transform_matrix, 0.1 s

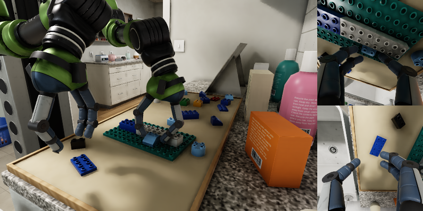R 505 -281 94, 0 0 -100, -12 99 0, 43, tips 0 -31 145, 12 30 147, -12 30 147. L 582 -115 47, -15 -23 -96, 97 15 -19, 38, tips 0 28 145, 12 -34 147, -12 -22 145. Base. Camera 793 -476 251, -46 84 -30, 88 48 0
right matrix: -0.993 -0.120 0.004 0.505 -0.120 0.993 0.002 -0.281 -0.004 0.002 -1.000 0.094; gripper: 0.043; thumb: 0.000 -0.031 0.145; index: 0.012 0.030 0.147; middle: -0.012 0.030 0.147
left matrix: -0.190 0.970 -0.149 0.582 0.960 0.152 -0.234 -0.115 -0.205 -0.188 -0.961 0.047; gripper: 0.038; thumb: 0.000 0.028 0.145; index: 0.012 -0.034 0.147; middle: -0.012 -0.022 0.145
base: 0.000 0.000 0.000

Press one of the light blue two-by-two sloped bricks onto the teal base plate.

right matrix: -0.993 -0.120 0.004 0.505 -0.120 0.993 0.002 -0.281 -0.004 0.001 -1.000 0.094; thumb: 0.000 -0.030 0.145
left matrix: -0.262 0.955 -0.139 0.584 0.945 0.224 -0.238 -0.104 -0.196 -0.194 -0.961 0.072; gripper: 0.046; thumb: 0.000 0.033 0.145; index: 0.012 -0.030 0.147; middle: -0.012 -0.028 0.146
